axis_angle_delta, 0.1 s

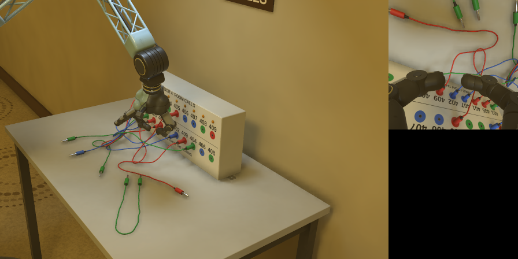R 655 -241 190, 11 23 -97, -64 76 11, 21, tips 0 -23 158, 30 125 157, 0 21 160, -30 123 159. Base. Camera 137 -1589 888, 40 81 -43, 90 -43 3

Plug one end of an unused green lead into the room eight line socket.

position: -3.0 -1.3 -1.1; rotation: 0.01 -0.07 1.00 10.0; gripper: 2.1; thumb: 0.0 0.0 0.0; index: 0.0 0.1 0.0; middle: 0.0 0.0 0.0; ring: 0.0 0.3 -0.2
base: 0.0 0.0 0.0
